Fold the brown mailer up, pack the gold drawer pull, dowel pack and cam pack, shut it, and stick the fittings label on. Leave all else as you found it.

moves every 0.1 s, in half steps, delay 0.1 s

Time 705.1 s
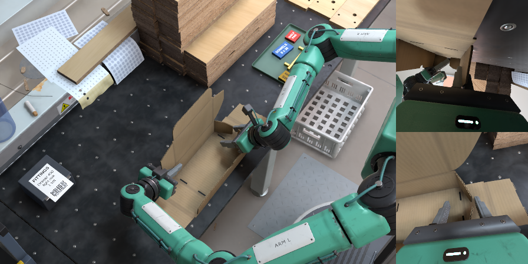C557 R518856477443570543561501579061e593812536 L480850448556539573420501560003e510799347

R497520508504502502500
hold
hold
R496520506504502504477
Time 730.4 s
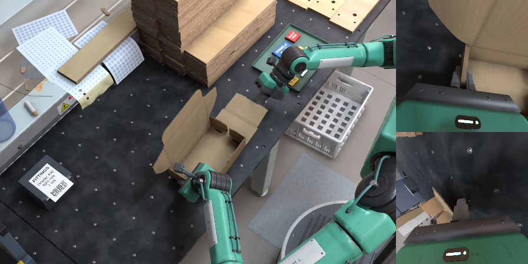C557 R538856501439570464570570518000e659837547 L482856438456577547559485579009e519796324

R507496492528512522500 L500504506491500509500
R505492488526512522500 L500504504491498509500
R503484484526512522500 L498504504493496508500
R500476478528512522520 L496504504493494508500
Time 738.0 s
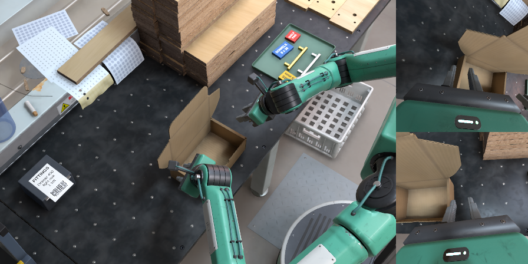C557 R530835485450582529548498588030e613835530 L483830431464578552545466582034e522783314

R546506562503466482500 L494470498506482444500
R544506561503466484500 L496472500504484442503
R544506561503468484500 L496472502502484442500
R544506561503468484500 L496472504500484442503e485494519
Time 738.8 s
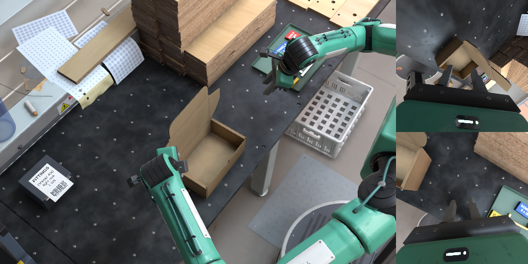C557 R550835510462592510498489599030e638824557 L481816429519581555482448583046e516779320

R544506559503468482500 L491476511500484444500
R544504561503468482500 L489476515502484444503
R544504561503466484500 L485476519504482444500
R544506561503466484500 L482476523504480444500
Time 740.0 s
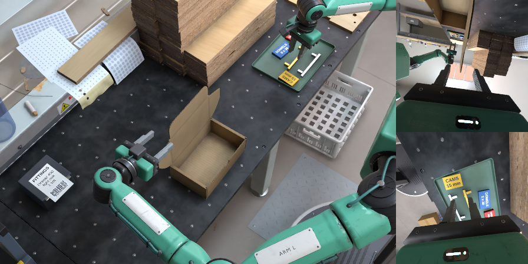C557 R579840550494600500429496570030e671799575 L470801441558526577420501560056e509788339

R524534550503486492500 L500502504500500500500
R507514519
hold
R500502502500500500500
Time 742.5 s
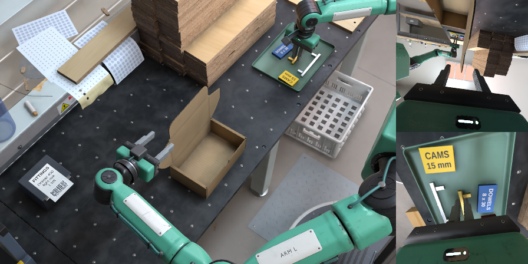C557 R583858560498600500420498561009e676801573 L471801441558526577420500560056e509789339

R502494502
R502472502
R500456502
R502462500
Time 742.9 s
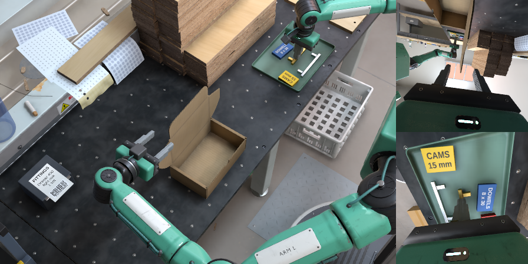C557 R583856560500600500420500561000e675800574 L471801441558526577420501560056e509789339

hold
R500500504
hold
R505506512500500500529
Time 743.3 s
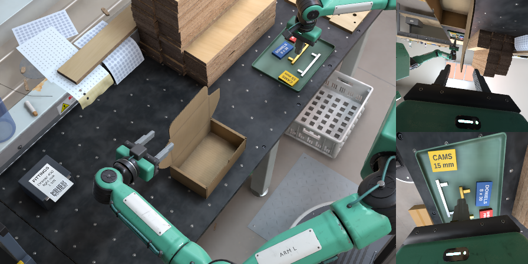C557 R583851560500600500421500561000e675798574 L471801441558526577420501560056e509789339

R519512536500498500500
R527522546
R518534531
R505538510
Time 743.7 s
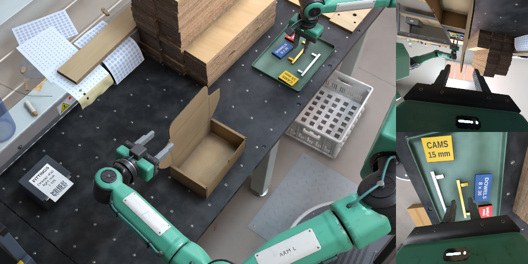C557 R587853566500600500420500560029e679796575 L471801441558526577420501560056e509789339

R498534502 L498502502
R498528502
R498526502
R500522502
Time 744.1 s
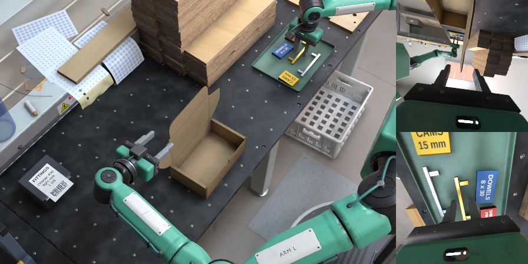C557 R587859567500600500420500560029e680797574 L471801441558526577420501560056e509789339

R500514502
R500510504500500500471
hold
hold
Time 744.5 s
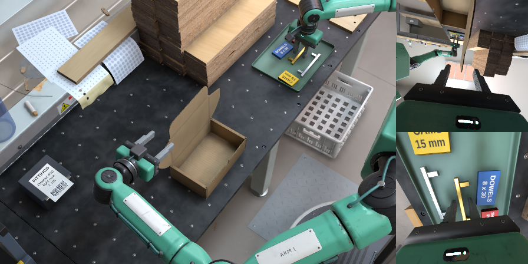C557 R587861566500600500420500560017e679798574 L471801441558526577420500560056e509788339

hold
hold
R500492502
R500472502
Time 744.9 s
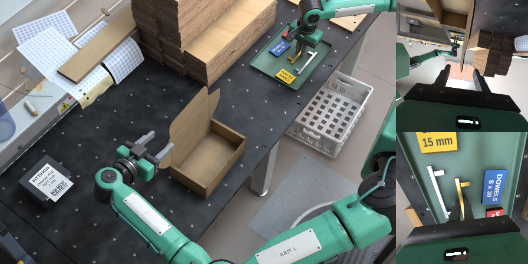C557 R587861567500600500420500560009e679798574 L471801441558526577420501560056e509789339

R500454504
R502450502
R500466502
hold
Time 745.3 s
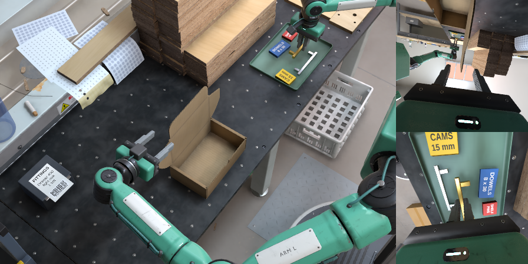C557 R587851567499600500420499560009e680795575 L471801441558526577420501560056e509788339

hold
hold
R480478470
R459456437
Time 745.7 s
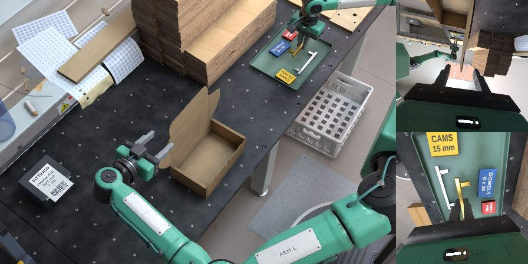C557 R587850566500600500420500560009e680795575 L471801441558526577420501560056e509788339

R444454420
R442468416
R442482416
R442492414
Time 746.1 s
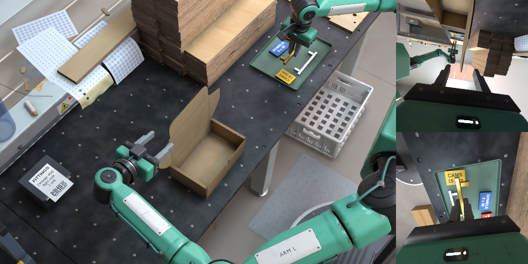C557 R575841548500600501420499560009e666801574 L471801441558526577420501560056e509789339

R440498411498500500500e397516486
R439498409e394492492
R438498411e395486488
R440498411498498500500e395484482
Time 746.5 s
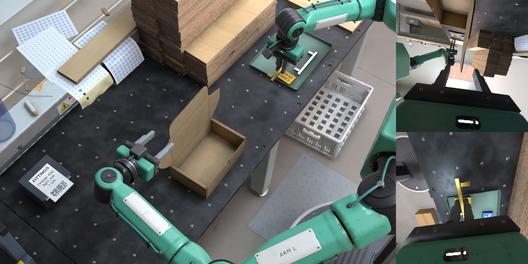C557 R562840528500600500420500560009e646804572 L471801441558526577420501560056e509789339

R440498411e394488472
R440498411e392482468
R440498411e395488460
R440496413
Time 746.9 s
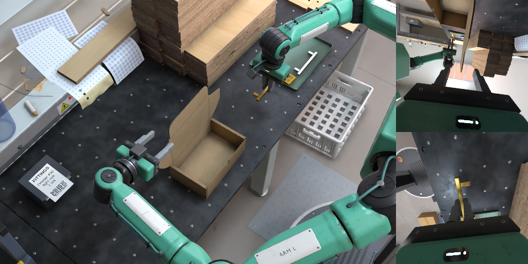C557 R549839508500600500420500559009e624801567 L471801441558526577420501560056e509788339

R440496411e398492442
R440498411e400476442
R440498411e405482435
R440498411e411494423
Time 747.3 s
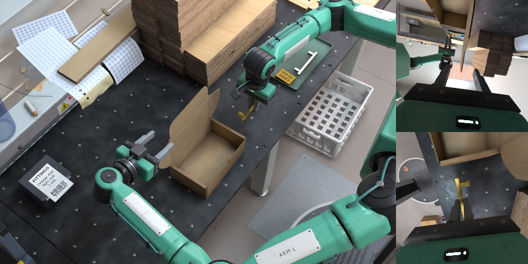C557 R536838489500600500420500559009e604798556 L471801441558526577420501560056e509788339

R440500413
R440502413
R438504413
R438502413
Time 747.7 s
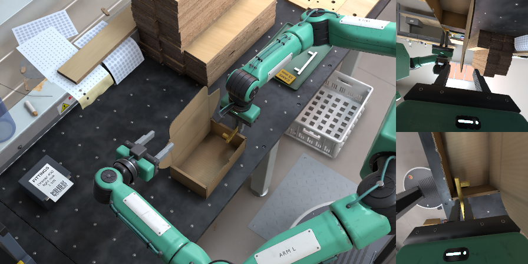C557 R523838469500600500420500559009e588797540 L471801441558526577420501560056e509788339

R438502413
R440508417
R451538434
R467570455
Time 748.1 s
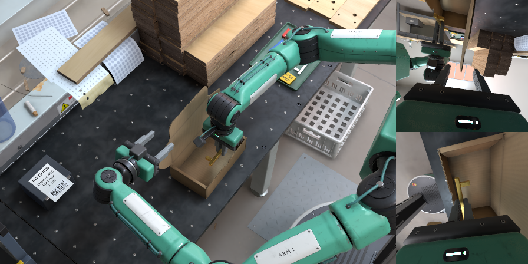C557 R510839450500600500420500559009e575796521 L471801441558526577420501560056e509788339

R483594481498500500500
R494600498e504536468
R500578504e503524480
R500546504
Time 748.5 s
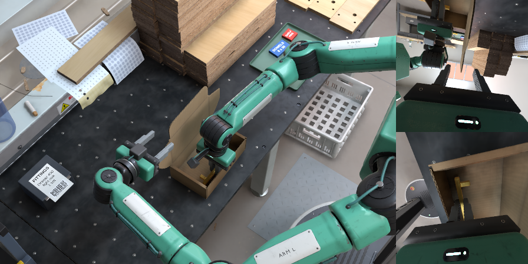C557 R507858446501600500420500559009e574802512 L471801441558526577420501560056e509788339

R500520504
R500508504500500500510
R500508504500500500509
hold
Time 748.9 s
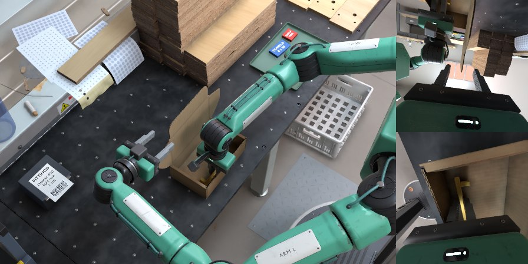C557 R507861446500600500420500559018e575804511 L471801441558526577420500560056e509788339

hold
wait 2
R502464504
R502420504
R505398512
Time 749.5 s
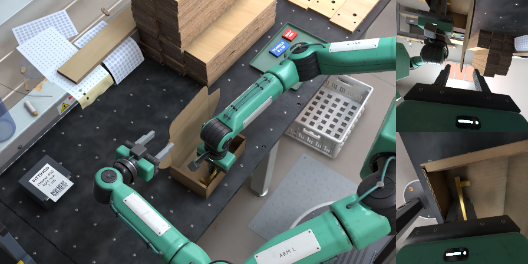C557 R507859446500600500420500559018e574803512 L471801441558526577420501560056e509789339

R516406525
R532438553498502502500
R546474578496502502500
R555496590496504502500e546508582
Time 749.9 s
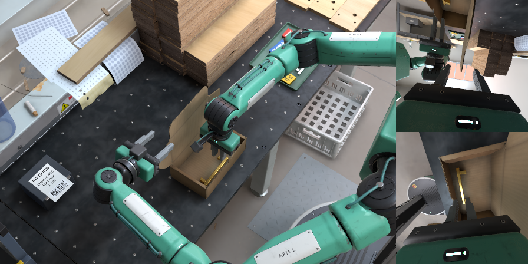C557 R511839451499600500420499560018e575796520 L471801441558526577420500560056e509788339

R557500592496504502500e552506582
R555502592496504502500
R555502592496502502503
R553504592498502502500
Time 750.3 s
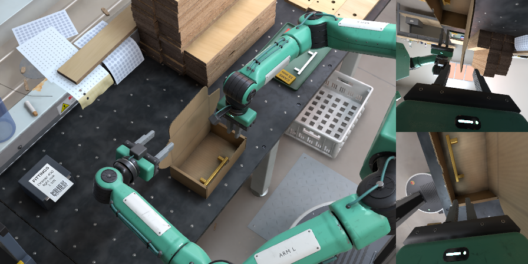C557 R523838470497600497422499562018e588798540 L471801441558526577420501560056e509789339

R549508594498504502504
R547510596
R545512598496502500505
R543512597496502502500
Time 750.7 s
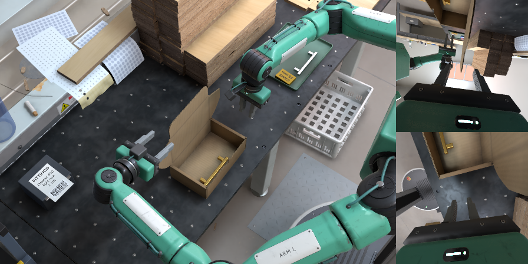C557 R534839490495600495423499564025e605800556 L471801441558526577420501560056e509789339

R543512599498504502505
R543512599498504502500e575484544
R543512597498502502504
R543512597498502502500
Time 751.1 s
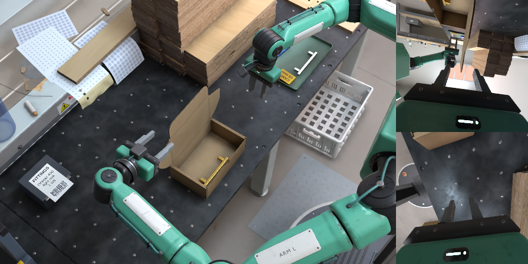C557 R544841511493600493424500565035e624798568 L471801441558526577420501560056e509789339

R543512597498502502505
R541510597498504502500
R541512597498504502505
R543512597498502502500
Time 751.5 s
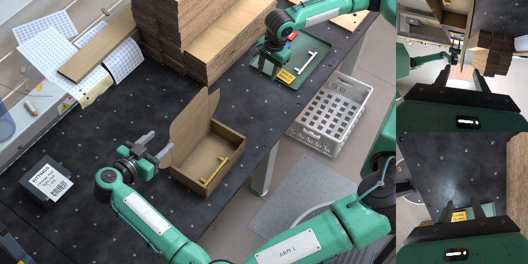C557 R553843531491599491426499567044e643795575 L471801441558526577420501560056e509788339

R543512599496502502505
R543512599498502502500
R543512597498504502505
R543512597498504502500e556474506
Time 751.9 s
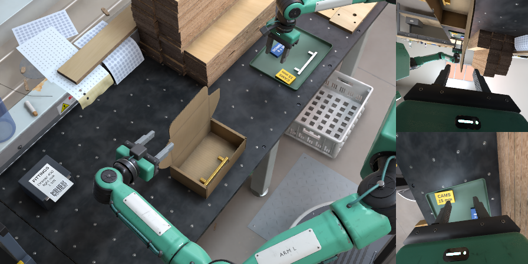C557 R563845552490599489427500568054e659791578 L471801441558526577420501560056e509789339

R539512591498502502500e546472505
R524508558e526486502
hold
R500504504
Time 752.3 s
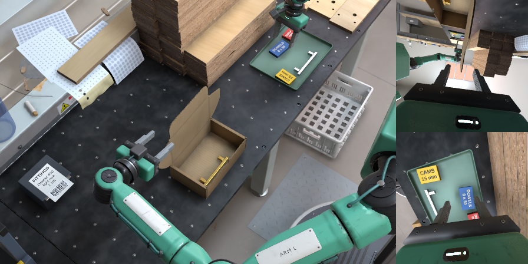C557 R570846569488599488428500569059e669786579 L471801441558526577420501560056e509789339

R498502502
R498508504500502500500
R493538512
R489566519500504500500
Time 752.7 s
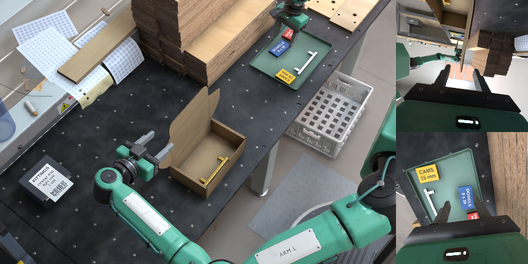C557 R570847569488599488428500570059e669786579 L471801441558526577420501560056e509788339

R489560515
R495538508
R500526504
R500524500
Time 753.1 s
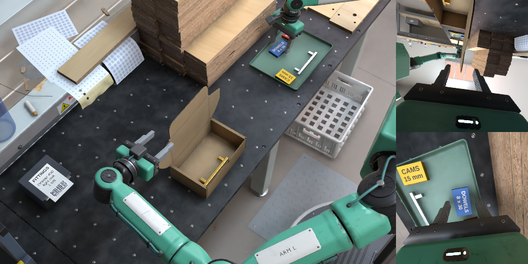C557 R569858572488599488429500571059e667790578 L471801441558526577420501560056e509788339

R500516502
hold
hold
R498502502500500500480
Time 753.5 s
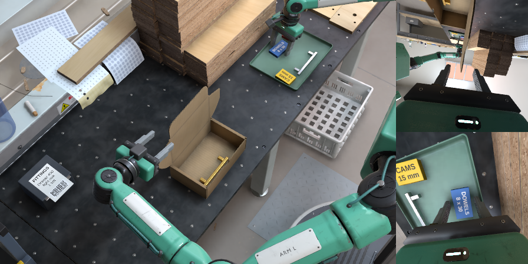C557 R569860572488599488429500571059e667791578 L471801441558526577420501560056e509788339

hold
hold
R500504502
R500500502
R500482502
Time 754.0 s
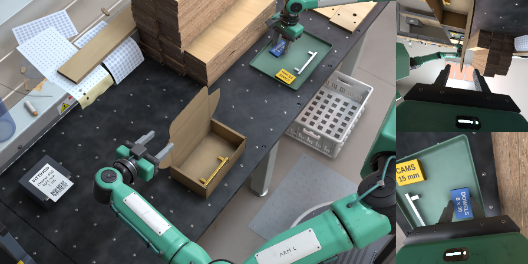C557 R569860572488599488429500571041e667791578 L471801441558526577420501560056e509788339

R500462502
R500452502
R500454504
R500472504
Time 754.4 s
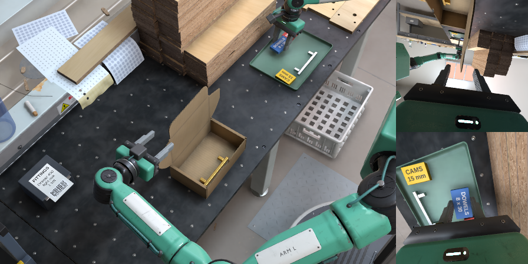C557 R569853572488599488429500571041e668789578 L471801441558526577420501560056e509788339

hold
R500504502
hold
R496500498498502500500
R484480469498510500500
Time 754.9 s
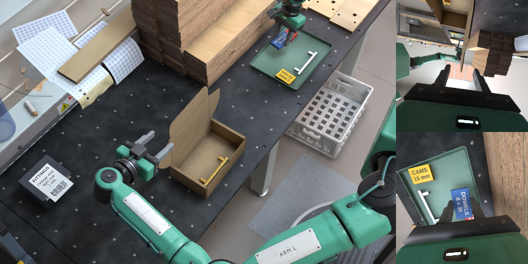C557 R569849572488599488429500571041e668788579 L471801441558526577420501560056e509788339

R473460438500520500500
R464458417500526500500e462496503
R462468413500528500500e452504500
R460484411498530500500
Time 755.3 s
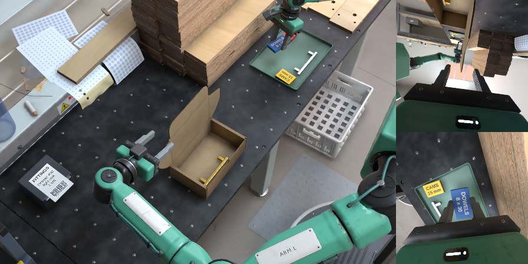C557 R564842560486599490439500579041e663788579 L471801441558526577420501560056e509789339

R460494411498532500500
R461498409498534500500
R461498409498534500500
R459498409498534500500
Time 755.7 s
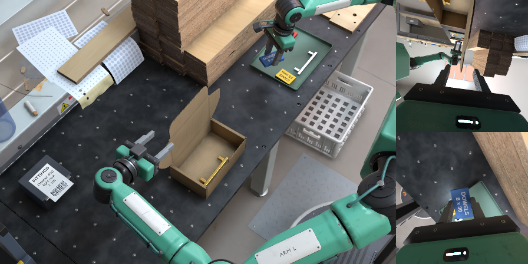C557 R555839540484599493460500591041e651792577 L471801441558526577420501560056e509789339

R459498409498532500500
R461500409498532500500
R461498409500534500500
R459498409500534500500e401522453
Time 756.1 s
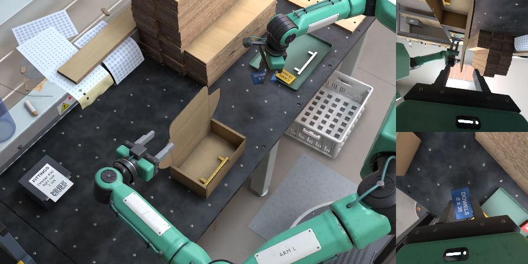C557 R547838519483598497483500599041e634799571 L471801441558526577420501560056e509789339

R459498409498532500500e402518447
R461498409498534500500
R460498411498534500500
R454500412498534500500
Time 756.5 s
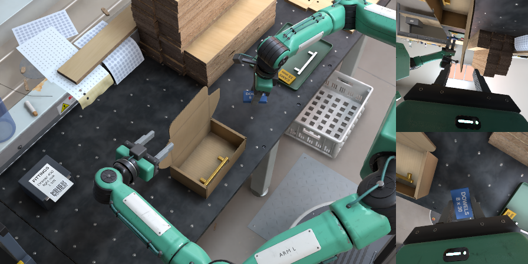C557 R538837499483598502509500600041e615804561 L471801441558526577420501560056e509788339

R446500418500534500500
R433500433500534500500
R420502446498536500500
R413504453498536500500
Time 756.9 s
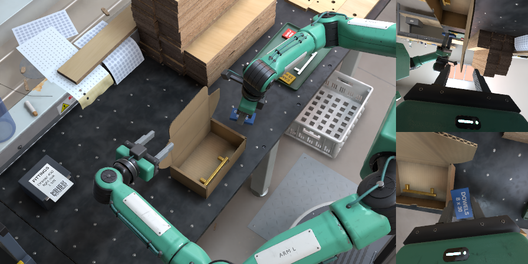C557 R526837481484598506534500594041e597807545 L471801441558526577420501560056e509788339

R413510457500534502500e428486414
R430538467500526502500e451498428
R453570481500518502500e474514444
R476594494e497530462
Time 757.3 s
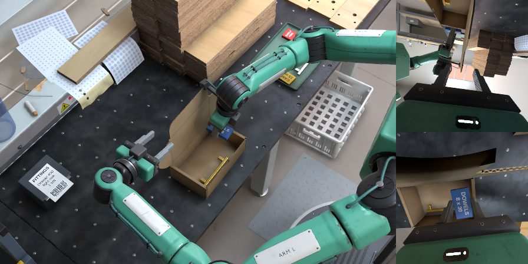C557 R510839472486598510554500584041e584806529 L471801441558526577420501560056e509788339

R492598503500502500500e508534475
R500576504498500500500e507528482
R502544504e503516488
R500520504
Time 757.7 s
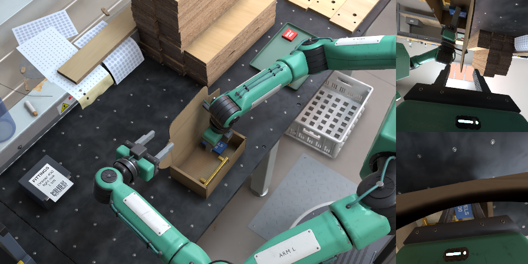C557 R506858470486599511559499581042e585812524 L471801441558526577420501560056e509789339

R500512504500500500507
hold
hold
hold
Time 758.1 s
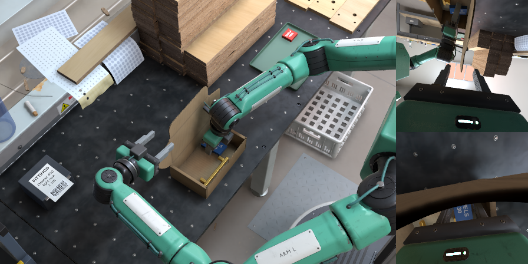C557 R506861470486599510559500581049e586813524 L471801441558526577420501560056e509789339

hold
hold
hold
R500458502
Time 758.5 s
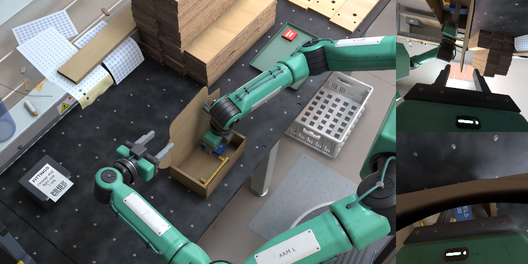C557 R506861470486598510559500581049e586813524 L471801441558526577420501560056e509789339

R502416502
R508400507500496500500
R519412511500488500500e487460517
R535440521500478500500
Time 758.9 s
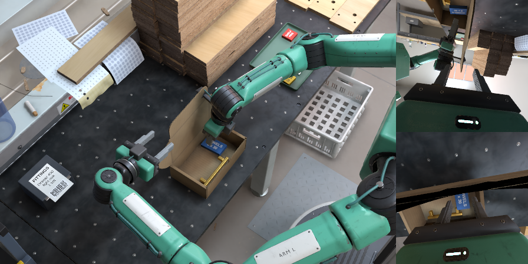C557 R507844470486598510557500582049e584809526 L471801441558526577420501560056e509789339

R548474528500470500500
R556494530500464500500
R556500530500464500500
R554502530500466498500
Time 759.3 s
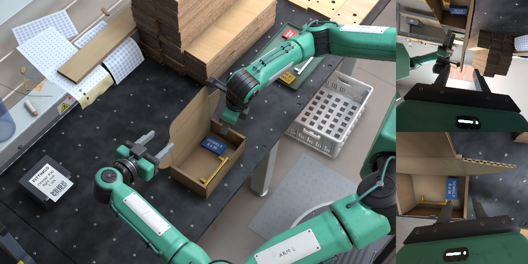C557 R518837475483598507537500593049e589806536 L471801441558526577420501560056e509788339

R554502530500466498503
R555504538500464500500
R555506546500464500503
R552510558500464498500
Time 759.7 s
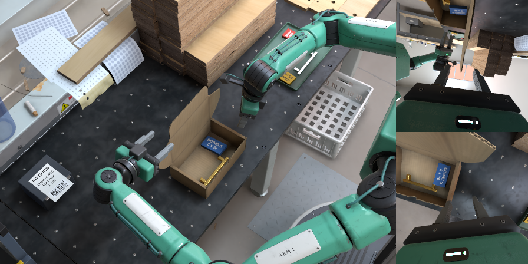C557 R528837481482598503514500599052e600806548 L471801441558526577420501560056e509788339

R549512568500466498504e558484554
R549512572500466500500
R549512574500464500504
R551512574500464500500
